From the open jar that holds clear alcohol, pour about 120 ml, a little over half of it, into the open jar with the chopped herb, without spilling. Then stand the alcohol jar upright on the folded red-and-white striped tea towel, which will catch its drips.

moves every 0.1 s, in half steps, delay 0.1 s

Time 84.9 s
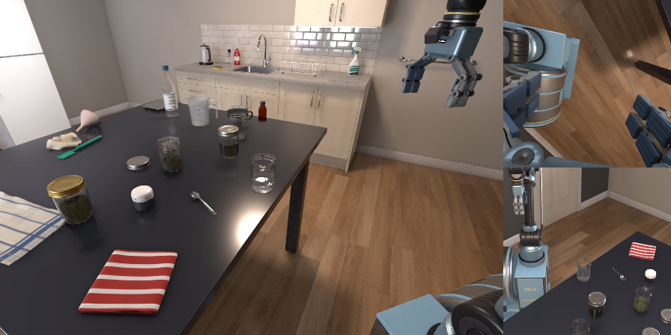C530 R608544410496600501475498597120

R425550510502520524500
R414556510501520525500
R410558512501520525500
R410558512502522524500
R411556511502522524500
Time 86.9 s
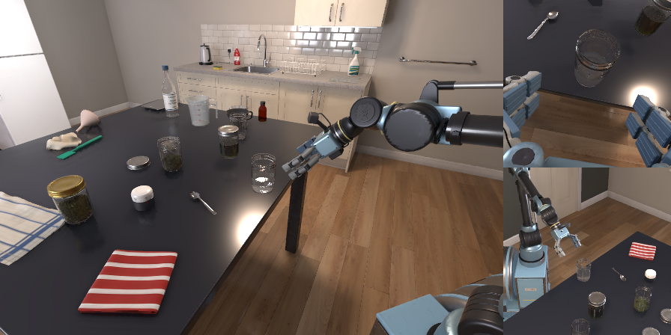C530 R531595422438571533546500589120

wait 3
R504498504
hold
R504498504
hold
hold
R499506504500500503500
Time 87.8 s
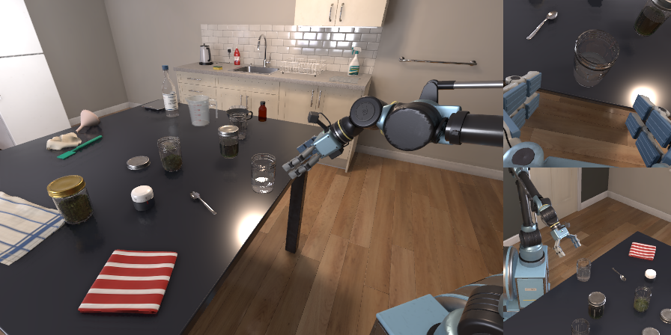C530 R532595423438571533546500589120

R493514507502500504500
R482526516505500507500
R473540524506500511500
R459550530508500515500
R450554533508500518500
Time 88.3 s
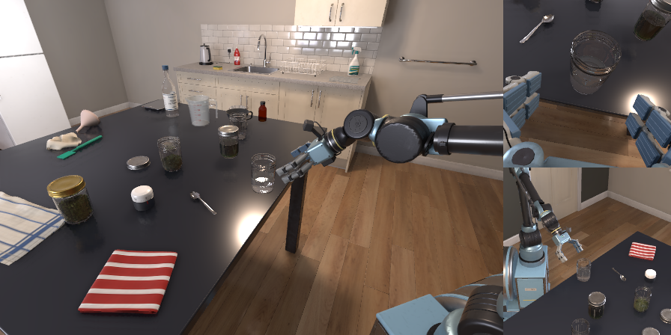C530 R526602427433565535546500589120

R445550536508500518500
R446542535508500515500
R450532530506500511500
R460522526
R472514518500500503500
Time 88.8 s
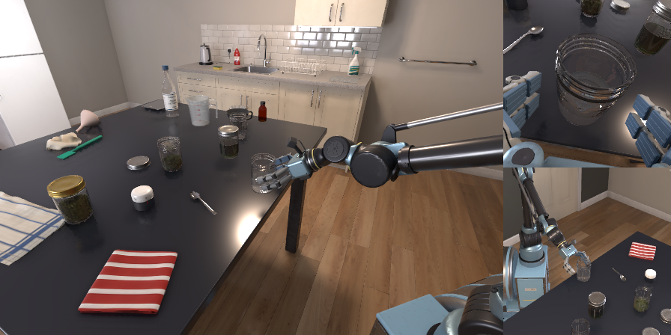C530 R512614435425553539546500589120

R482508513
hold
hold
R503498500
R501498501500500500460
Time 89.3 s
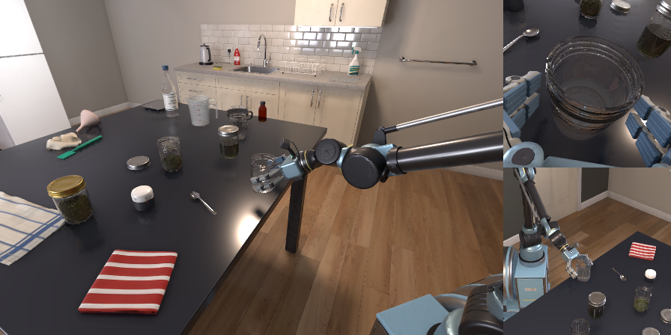C530 R508616437425553539546500589120

R503498503500500500460
R504498501500500500460
R504498501500500500460
R501498501500500500476
hold
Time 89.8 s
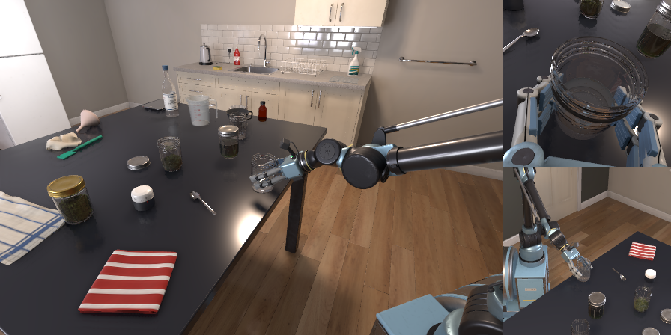C530 R508616437425553539546500589078

hold
hold
hold
hold
R501492501
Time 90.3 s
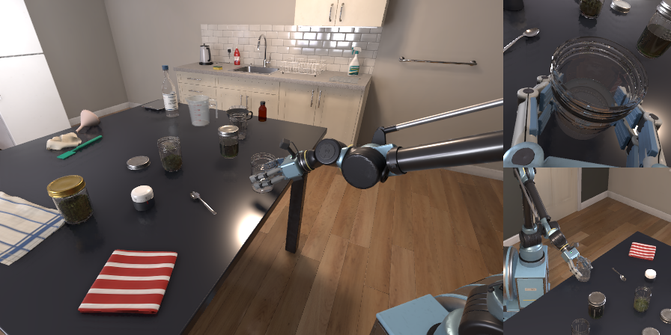C530 R508616437425553539546500589078

R497482503
R486468503497500500500
R472456504496502502500
R451450506493504502500
R431448510492504503500
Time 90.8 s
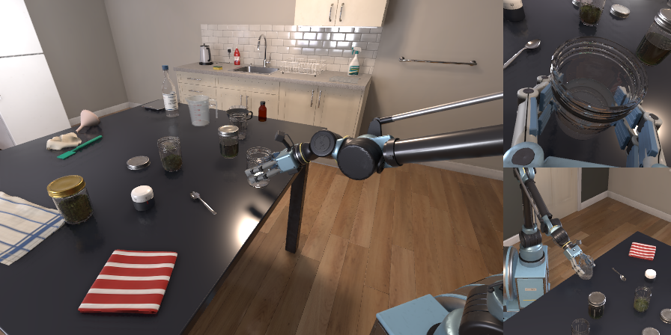C530 R503609438425554539547502588078

R416450512487504505500
R408454511486504506500
R404460512485504505500
R403462514485504505500
R402464515485506505500
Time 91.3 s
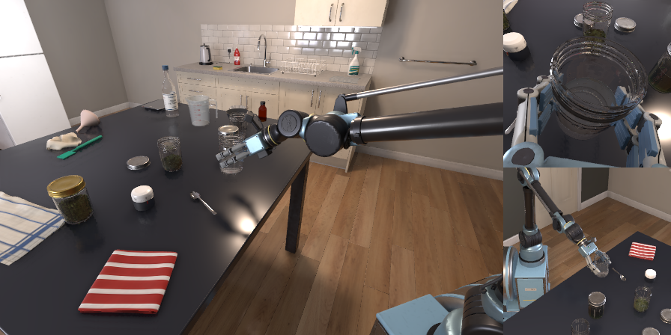C530 R479598441425557535551514585078

R401466512482506505500
R400470514482506505500
R402472515480506504500
R400472517479508505500
R400472517478508504500
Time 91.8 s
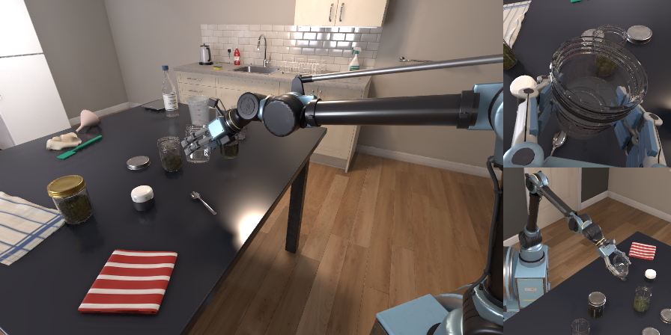C530 R451590444426560530555530578078

R400474517475508504500
R403476519473508505500
R407480521470508505500
R415482522469508504500
R431486521469508504500
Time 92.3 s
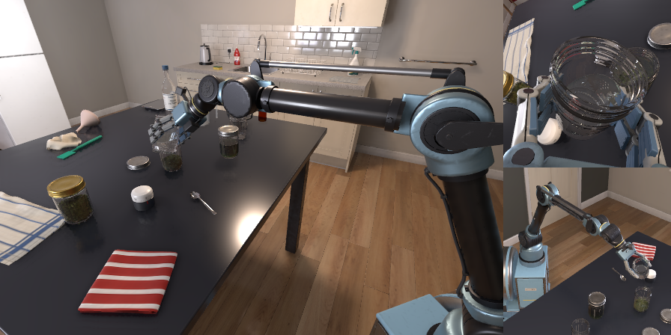C530 R425585449426565520560549563078

R450490519469508504500
R471492517473508502500
R486496515480506501500
R499496510487504502500
R503496506490502502500
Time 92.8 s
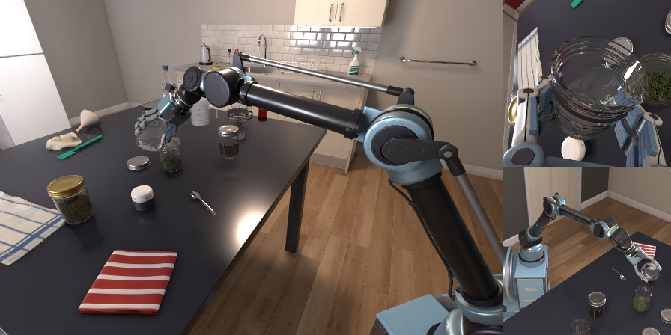C530 R414584453426567509563563546078

R504496504
hold
hold
hold
hold
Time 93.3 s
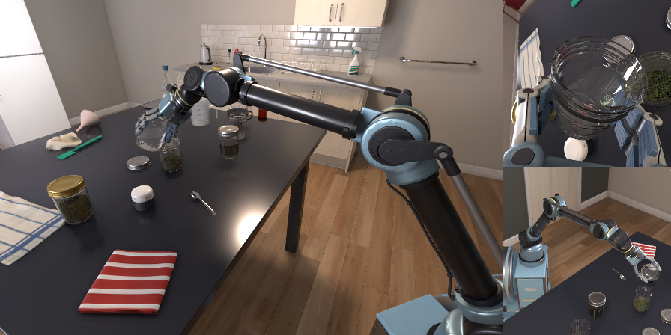C530 R415584454426567508563564544078

hold
hold
hold
hold
hold
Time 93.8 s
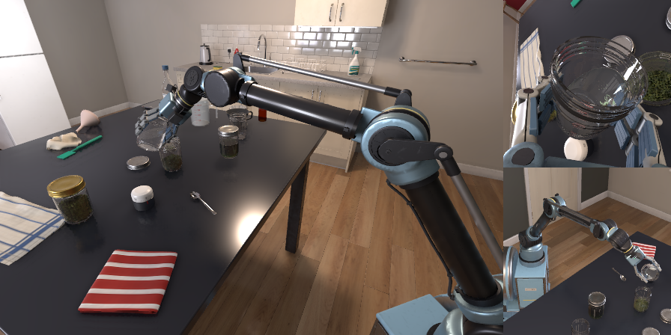C530 R415584454426567508563564544078

R503496503496500502500
R503496503492500503500
R503496503489500503500
R503496503487500502500
R503496506486498503500
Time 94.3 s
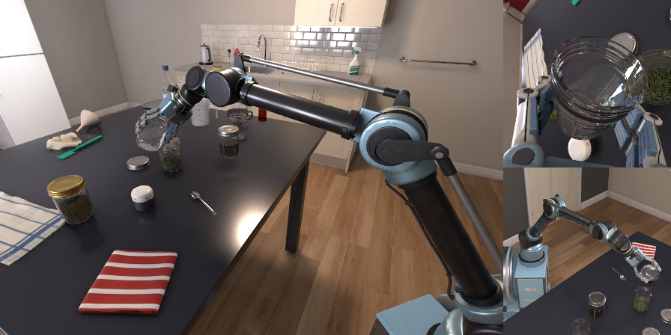C530 R415584454425566504562568540078

R503494506485498505500
R505494507485500505500
R505494507483500503500
R504494504482500505500
R503492500482500505500
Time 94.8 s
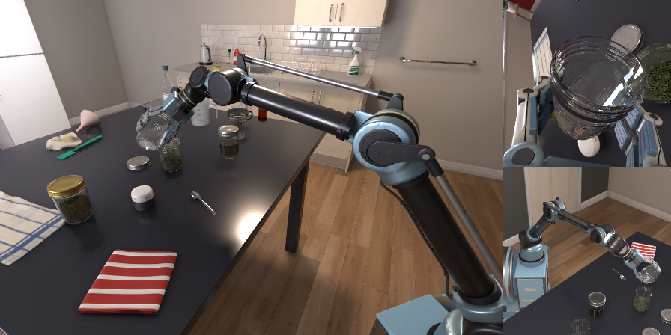C530 R415584455423563494559575530078

R501494499482500505500
R501496499482500505500
R503498500485500505500
R504496501490500502500
R503496503493500502500
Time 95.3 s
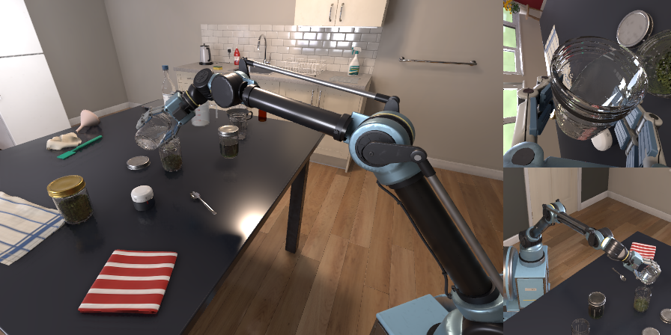C530 R415584455420558485556581517078

R504496501493500502500
R504496501493500502500
R503496500493500502500
R501496501493500502500
R503496503494500503500
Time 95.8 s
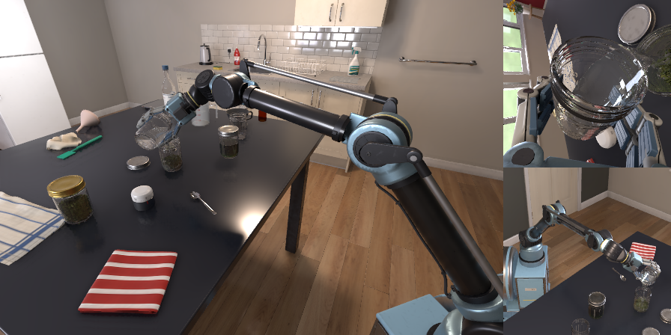C530 R415584455420556481555583512078

R503496503494500503500
R504496501493500502500
R503496503493500502500
R504496504493500502500
R504496504493500502500
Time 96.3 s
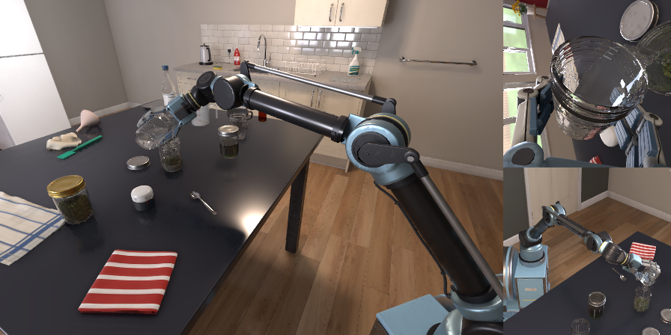C530 R414584455419554478553584507078

R504496504493500502500
R503496503493500502500
R503496503494500503500
hold
hold
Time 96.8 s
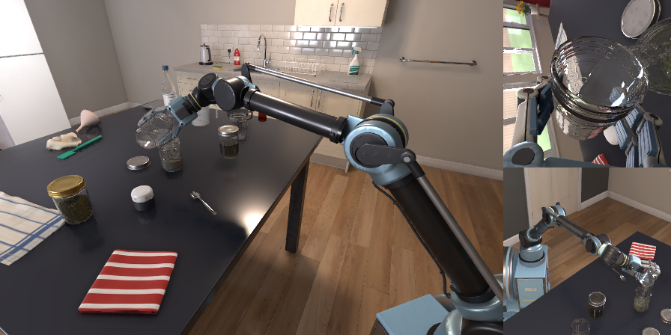C530 R415584456418551475552585503078

hold
hold
hold
hold
R504496498504500498500
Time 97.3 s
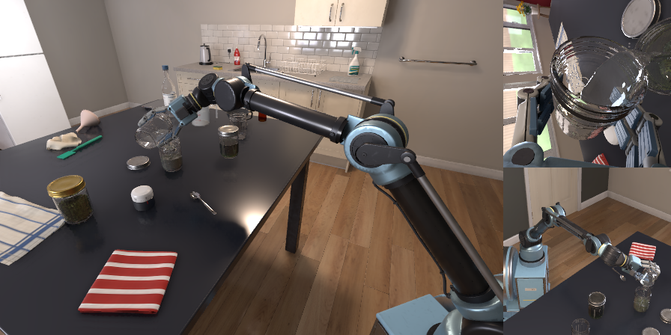C530 R415584456418551475552585503078

R503496497510500498500
R501494496517500497500
R501496499524500495500
R504496498529500492500
R503494500531500493500
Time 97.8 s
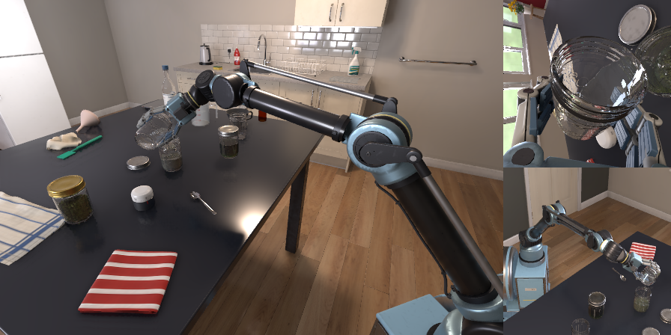C530 R415584455420557483555582515078

R503496500531500493500
R503498503528500493500
R503498500520502496500
R503498497513500498500
R503498497507500498500
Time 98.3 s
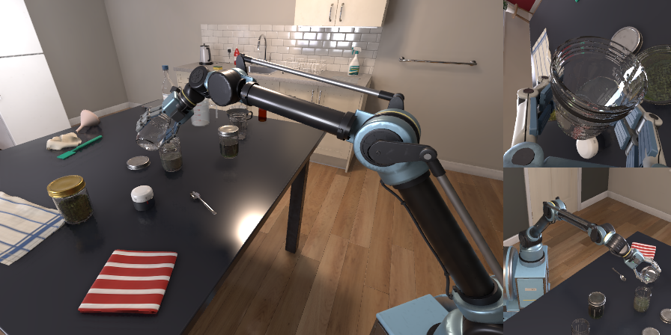C530 R415584455423564497560573533078

hold
hold
hold
hold
hold
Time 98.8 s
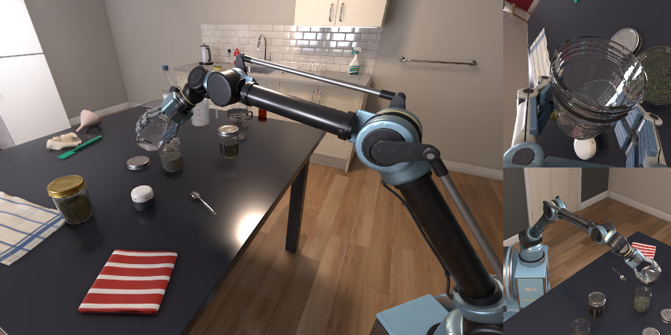C530 R414584455424565499560572535078

R503492494503500500500
R502488486506498500500
R503484473514498499500
R505482459520498499500
R510482439528496499500
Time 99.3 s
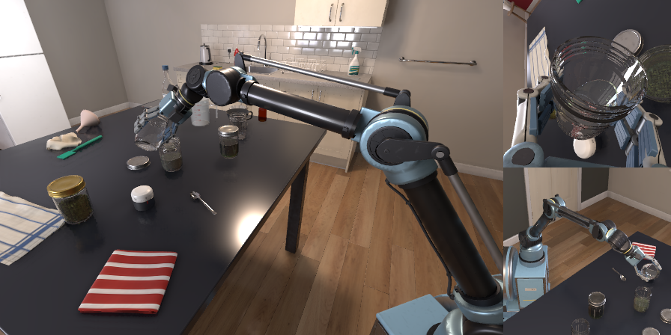C530 R414582451424565503560569541078

R514486429532494497500
R518488421535494497500
R519494420535494497500
R522498417534494496500
R521500416534492496500
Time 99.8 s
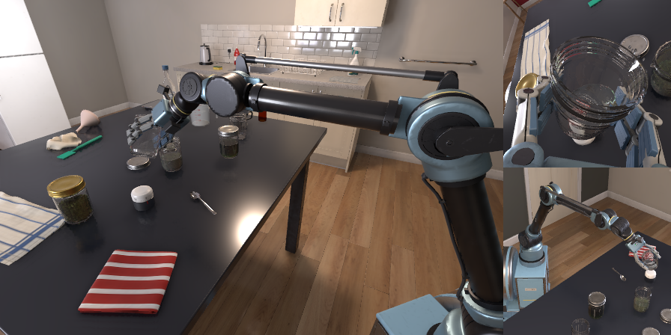C530 R418581431425563519559551563078

R521502413535492494500
R522506411535492494500
R523508407532490494500
R523512404532490494500
R523514401532490494500
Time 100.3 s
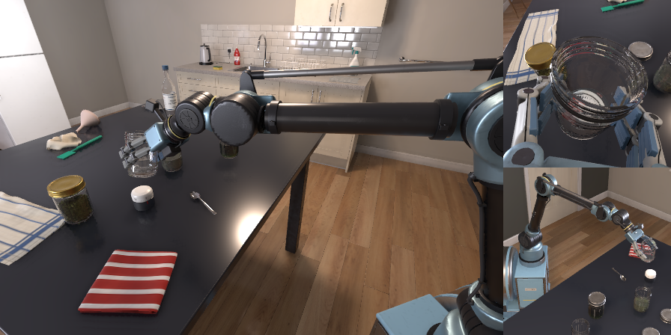C530 R422583407426559533555525580078

R523516401531488493500
R523520401525488493500
R522524400521488495500
R523526401514490497500
R522528403506490497500
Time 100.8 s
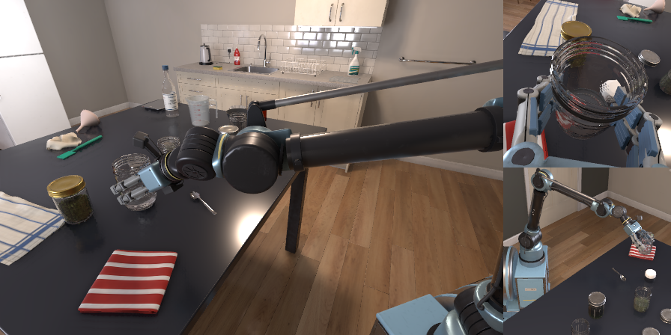C530 R427589380425553540547501588078

R520532404500488500500
R519536409500488500500
R517536420499490499500
R514536431499492499500
R512538449497492500500
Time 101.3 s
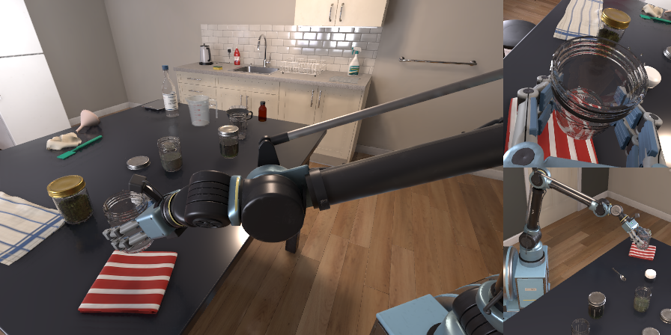C530 R432599356422553534539499592078

R510538463499494499500
R506530479499494499500
R504520490
R504508498
hold
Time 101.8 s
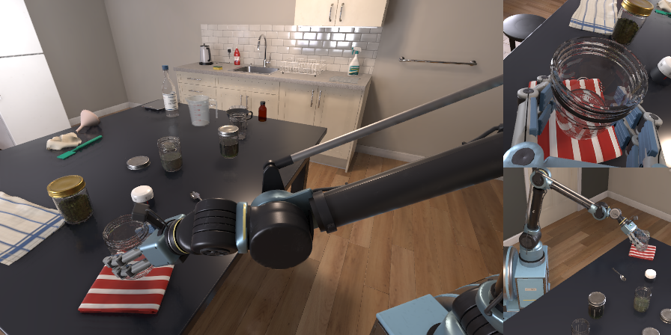C530 R433608348421553530535500594078

hold
hold
hold
hold
R501494501
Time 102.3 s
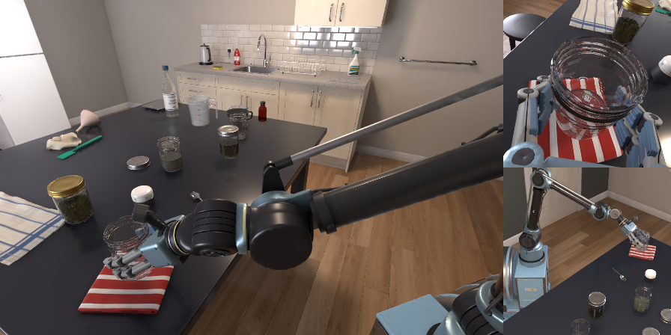C530 R433608348421553530535500594078

hold
hold
hold
R503498500
R503504500
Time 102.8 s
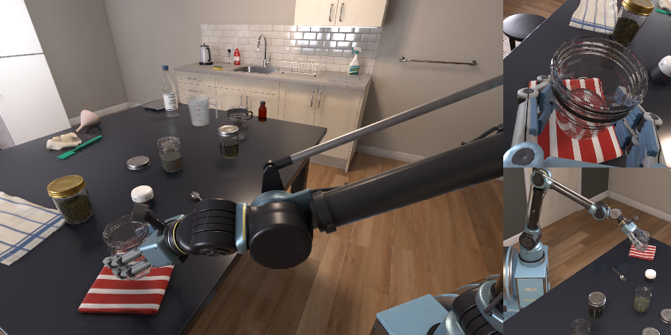C530 R433608348421553530535500594078

R503506500
R501508501
R501508501
R501508501
R503506500
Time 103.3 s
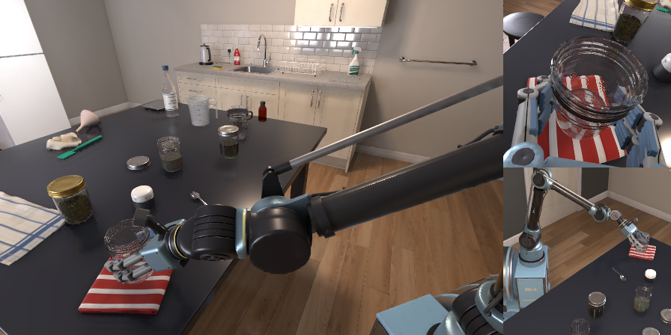C530 R433611348421553530535500594078

R503506500
R503496500
hold
hold
hold
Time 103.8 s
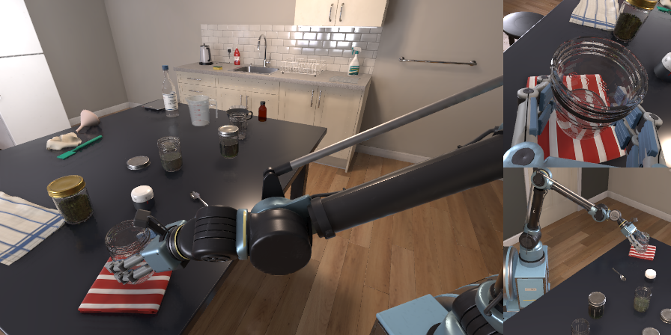C530 R433611348421553530535500594078

hold
hold
R500498500500500500540
R500498500500500500540
R501498501500500500538
